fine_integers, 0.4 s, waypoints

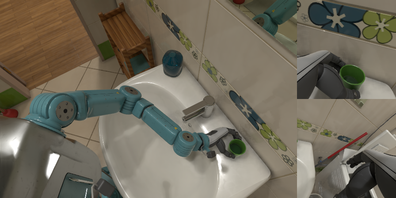R 433 32 1245, 0 0 -100, 100 0 0, 96, tips 15 -12 123, 21 106 124, 4 106 125. L 603 361 907, 78 -19 -60, -23 -97 0, 48, tips 16 -12 124, 21 -76 125, 4 -75 125. Camera 440 112 1712, -24 41 -88, 95 29 -13
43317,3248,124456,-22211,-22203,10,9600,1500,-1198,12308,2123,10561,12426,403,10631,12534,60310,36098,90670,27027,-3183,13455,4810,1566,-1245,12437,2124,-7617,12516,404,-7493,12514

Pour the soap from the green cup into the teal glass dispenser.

43314,3256,124464,-22207,-22207,6,9600,1500,-1198,12309,2123,10560,12426,403,10630,12534,60302,36064,95244,27026,-3182,13458,3320,1708,-3485,12058,2014,-6193,12245,429,-6602,12306
